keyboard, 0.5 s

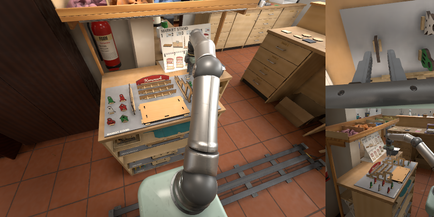R 187 479 740, 0 100 -1, 26 -1 -97, 24. Base. Camera 551, 0 76 64, 100 0 0

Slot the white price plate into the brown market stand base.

> a2 f3 w3 q1
